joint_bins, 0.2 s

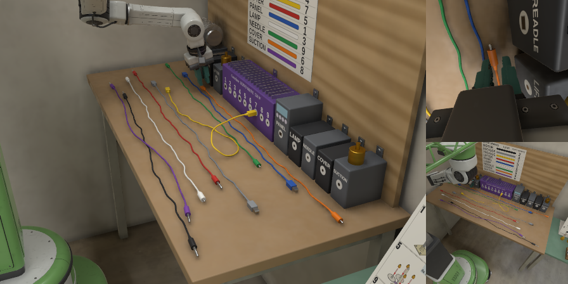R joints -93 63 102 96 -51 -71 -102, 711 281 881, 21 14 -97, 98 0 21, 18. Torso joints 552. Base. Camera 121 -1336 1553, 32 82 -48, 93 -37 -2

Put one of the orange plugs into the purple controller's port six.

129 127 132 124 129 133 127 48 127 128 128 128
